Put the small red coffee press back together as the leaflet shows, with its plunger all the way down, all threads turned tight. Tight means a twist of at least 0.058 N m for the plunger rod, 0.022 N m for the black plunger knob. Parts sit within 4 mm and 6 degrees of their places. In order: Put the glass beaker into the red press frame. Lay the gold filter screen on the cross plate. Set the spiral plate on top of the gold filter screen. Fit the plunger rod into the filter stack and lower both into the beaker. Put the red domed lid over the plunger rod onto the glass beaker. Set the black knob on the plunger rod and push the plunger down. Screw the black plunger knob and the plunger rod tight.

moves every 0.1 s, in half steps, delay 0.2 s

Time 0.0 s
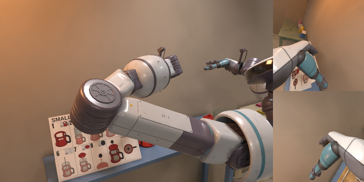C517 R603566578408518534535502594119t521486652i530630654m506630655e719640556 L493573523473551581594495535119t521513652i530370654m506370654e474554393

hold
E509498
E533495
E566489
E599484
E624479
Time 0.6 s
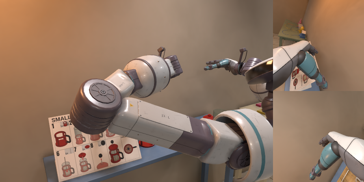C517 R603566578408518534535502594119t521486652i530630654m506630655e719640556 L493573523473551581594495535119t521513652i530370654m506370654e474554393

E636477
E633478
E615481
E584486
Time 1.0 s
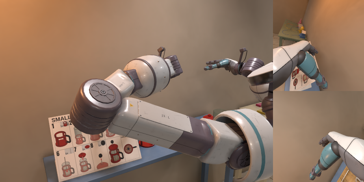C517 R603566578408518534535502594119t521486652i530630654m506630655e719640556 L493573523473551581594494535119t521513652i530370654m506370654e474554393

hold
hold
hold
hold
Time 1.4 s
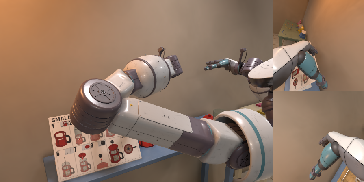C517 R603566578408518534535502594119t521486652i530630654m506630655e719640556 L493573523473551581594494535119t521513652i530370654m506370654e474554393

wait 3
R500498500 L500498500
R500492500e483510499 L500492500e498496501
R499484498e465516496 L499484498e498490501
R499476498e460512493 L499476498e498480501
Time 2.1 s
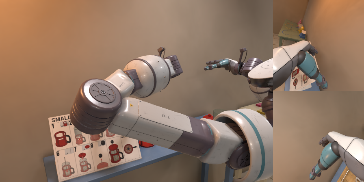C517 R603566578408518534535502594119t521486652i530630654m506630655e717640556 L493572523473551581594495535119t521513652i530370654m506370654e474554393

R499466498e460502493 L499468498e500470500
R502458499e462492491 L501458498e501460498
R502452499e462482493 L502450499e503454497
R500446500e459476496 L502444499e505452496
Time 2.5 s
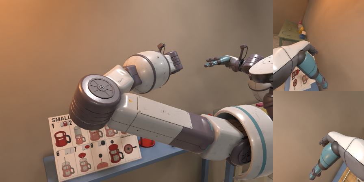C517 R603560578408518534535502594119t521486652i530630654m506630655e709640555 L492566522473551581594494535119t521513652i530370654m506370654e474548393

R500446500e463474497 L500448500e505454496
R498454501e473474494 L498456501502500499500e503456497
R498458501e480474489 L500460500e503456497
R500454500502500501500e481470491 L500454500e503452497
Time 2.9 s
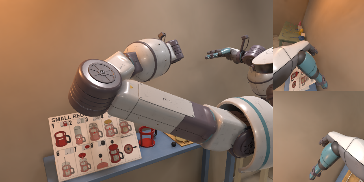C517 R603548578408518534535502594119t521486652i530630654m506630655e702635554 L493555522473551581594494535119t521513652i530370654m506370654e475537392

R501456498e481472491 L500454500e503454497
R500460500e483472493 L502458499e503456497
R500462500e485470492 L502462499e503458497
R500462500e485470492 L500462500e503456497
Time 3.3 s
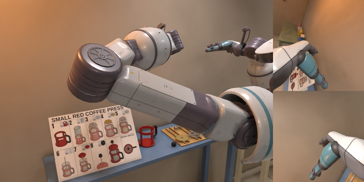C517 R603539577408517534535502594119t521486652i530630654m506630655e698629552 L493546522473551582594494535119t521513652i530370654m506370654e476528392

R500458500e483468491 L499460498e503456495
R499454498e483464491 L499454498e505452494
R499456498e484464490 L499454498e505450494
R501458498e488466487 L501458498e505450496
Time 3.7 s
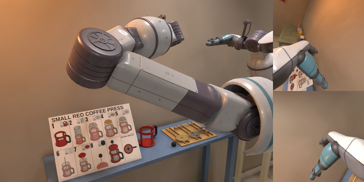C517 R603530578408517534535502594119t521486652i530630654m506630655e694622550 L493537522473551582594494535119t521513652i530370654m506370654e477518391

R502456499e488466487 L502458499501500502500e505450496
R500456500e488464487 L500456500e505448494
R499456498e487464485 L499454498e506446494
R499454498e486464483 L499454498e506444492
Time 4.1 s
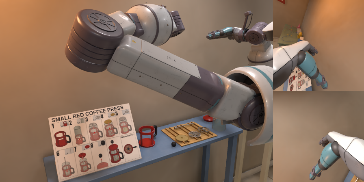C517 R603520577407517534535501594119t521486652i530630654m506630655e692614547 L493527522472550582594495535119t521513652i530370654m506370654e478507390

R501454498502502499500e488464481 L501454498e508442493
R502458499e491466478 L501458498e508442493
R501458498e492466475 L501458498502500499500e508442491
R499456498e489464472 L500456500e510438491
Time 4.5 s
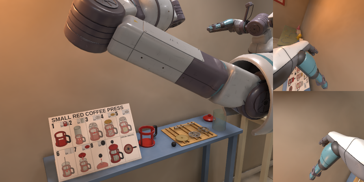C517 R603511577408517535535501594119t521486652i530630654m506630655e689606544 L493518521472550582594495535119t521513652i530370654m506370654e480495388

R500456500e489464470 L500456500e512434492
R500458500e488466466 L499458498e515432493
R501464502e486470462 L500462500e515432493
R499470502e487476458 L501468502498500499500e515434495
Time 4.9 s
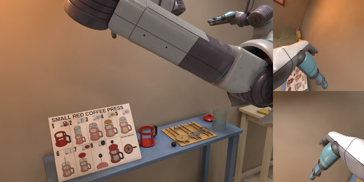C517 R603501577408517535535501594119t521486652i530630654m506630655e687599537 L493508521472549583594494535119t521513652i530370654m506370654e482481387

R499482504498500501500e492482452 L499478504e516438499
R498492507e486492460 L500490506e513456500
R499504509498500499500e477504474 L498500507498500501500e506478505
R496514507e478512488 L498510507496500499500e498500507
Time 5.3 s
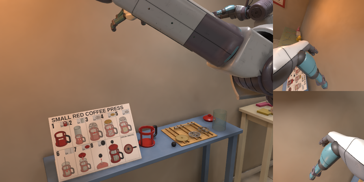C517 R603495577408517534535501594119t521486652i530630654m506630655e684595528 L493502522473550582594494535119t521513652i530370654m506370654e486468386

R497500503e485502500 L497500503e498506499
R498492499500500500500e495494504
hold
hold
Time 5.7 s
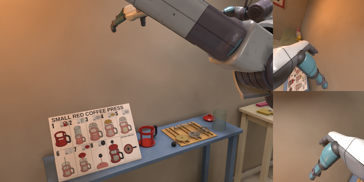C517 R602498579408518534535502594119t521486652i530630654m506630655e681597526 L492504523473552581593495535119t521513652i530370654m506370654e485468387

R503498497 B501501500
B503507500
B507515500
B512523500
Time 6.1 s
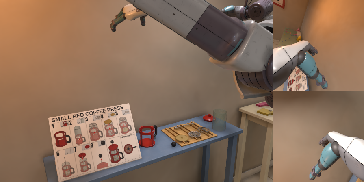C517 R603497578408518534535502594119t521486652i530630654m506630655e681596527 L493503522473552581594495535119t521513652i530370654m506370654e484468387

B515528500
B517532500
B517532500
B516530499
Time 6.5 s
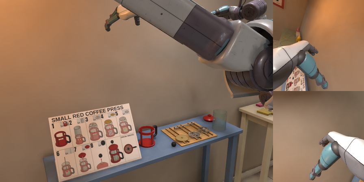C517 R591497581408518534535502594119t521486652i530630654m506630655e668596529 L481503525473552581593495535119t521514652i530370654m506370654e472468390

B513526499
B510520500
B506512500
hold
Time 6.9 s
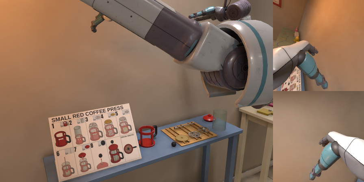C517 R577497584408518534535502594119t521486652i530630654m506630655e656596532 L467504529473552581594494535119t521514652i530370654m506370654e460468393

hold
hold
hold
hold
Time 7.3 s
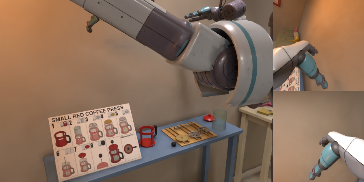C517 R576497584408518534535502594119t521486652i530630654m506630655e655596532 L465503529473552581594494535119t521514652i530370654m506370654e459468393

hold
hold
hold
hold
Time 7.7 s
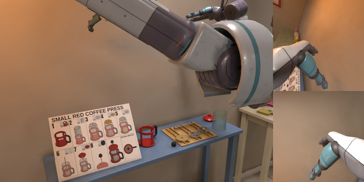C517 R576497584408518534535502594119t521486652i530630654m506630655e655596532 L465504529473552581594495535119t521514652i530370654m506370654e459468393

hold
hold
E489506
E464519
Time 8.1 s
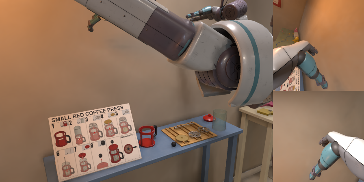C517 R576497584408518534535502594119t521486652i530630654m506630655e655596532 L466503529473552581594495535119t521514652i530370654m506370654e459468393

E429537
E397554
E374565
R500500500 E367569
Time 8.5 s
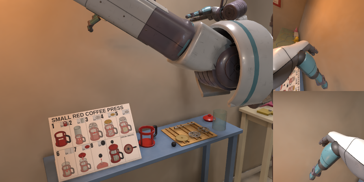C517 R576497584408518534535502594119t521486652i530630654m506630655e655596532 L466503529473552581594495535119t521514652i530370654m506370654e459468393

E376564
E402551
E438533
L500500500
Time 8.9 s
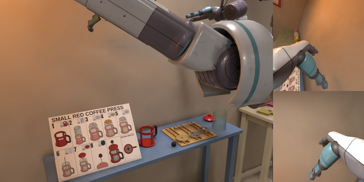C517 R576497584408518534535502594119t521486652i530630654m506630655e655596532 L466503529473552581594495535119t521514652i530370654m506370654e459468393

hold
hold
hold
hold
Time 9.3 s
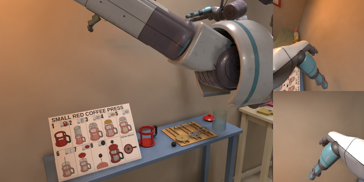C517 R576497584408518534535502594119t521486652i530630654m506630655e655596532 L466503529473552581594495535119t521514652i530370654m506370654e459468393

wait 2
Li499500500m500506500
Li496500500m500535495
Li494500499m501565470
Li493500499m502563449
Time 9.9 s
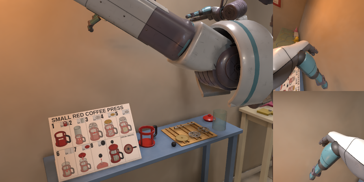C517 R576497584408518534535502594119t521486652i530630654m506630655e655596532 L466503529473552581594495535118t521514652i529371654m506381654e459468393

Lm503538447
Lm502513467
hold
Lm500501496
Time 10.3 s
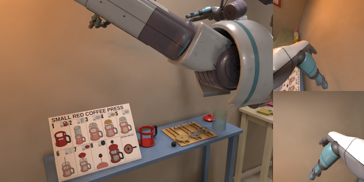C517 R576497584408518534535502594119t521486652i530630654m506630655e655596532 L466503529473552581594495535086t521514652i522371653m508444597e459468393

hold
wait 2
R506512501504496495500t500503501i500497501m500497500e539500501 L502512501496504505500t500498501i500502501
R513526501509492489500t500504501m500498500e564508497 L502526501492510509500i500505502
R524542504514488482500t500514504i500491503m500495501e577520487 L506542501487516514500t500495501
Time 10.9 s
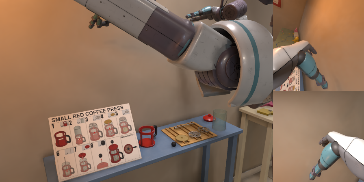C517 R576497584408518534535502594119t521486652i530630654m506630655e658596532 L466503529473552581594495535086t521514652i522370653m508445593e459468393

R529552504516486478500t500501500i500499500m500498500e581526478 L507550499486518518500t500495501i500510502m500500499
R531558504519484476500 L505558498483522519500t500484504i500520504m500500496
R531560504520482474500 L504560500482522521500t500497501i500501500m500501500
R529562504520480474500 L504564500482522521500t500499500i500498499m500500501
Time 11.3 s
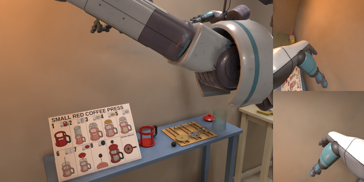C517 R581507585408528529526488596110t521494654i530624655m506626655e675601529 L467513529476557579597509523076t521509653i522380655m508445593e456473392

R529562504520482474500 L506562501482522521500t500502498i500496498m500500502
R531562504520482474500 L506562501482524521500t500496499i500500499e492518492
R531562504519482476500 L506560501482524523500t500492499i500503499e493514495
R529560504519482476500 L506560501482522523500t500491500i500503500e493514501
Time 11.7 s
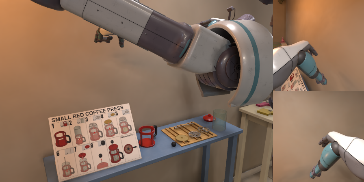C517 R587521585412542522509470595116t521490653i530626654m506626655e694604522 L468527529480564574597526505069t522503654i522383655m508445593e454477391

R529560504520482474500 L506562501482522521500t500492500i500505500e495512502
R528562505520482474500 L506564501481522520500t500496500i500505500e497506503
R528562505520482474500 L506562501481522520500t500496500i500507500e497504503
R529562504520482474500 L506560501482524521500t500495499i500508499e499502506
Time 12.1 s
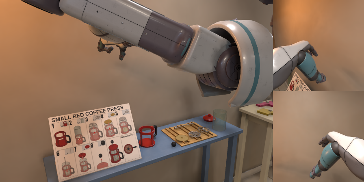C517 R593534586419555518490456589116t521490653i530627654m506626655e710603515 L469540528481570569590540484057t522494654i522387655m508445593e453479391

R530562502518482473500 L506562501482524521500i500510493e500500511
R528560501517482475500 L506562501482522521500t500495496i501509490e498498514
R527562503519482476500 L506564501482522521500t500495494i500504493e498498519
R526564505520482474500 L506564502481522520500t501493488i501504492e499500523
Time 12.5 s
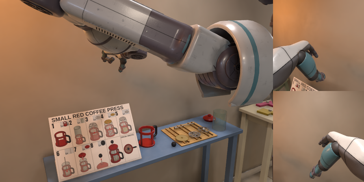C517 R600548586429568517469448579116t521490653i530627654m506626655e724598509 L471553528480576562578550464046t522488653i522399651m508445593e452479394

R527562503520482474500 L507560503481524520500t502491484i501504492e500498522
R528562501520482474500 L506562501482524521500t502493488i502504492e502494527
R528564501518482473500 L507564499482522521500t501495492i502504494e499498532
R527562503518484473500 L508562501482522521500t500497497i501504497e499498534
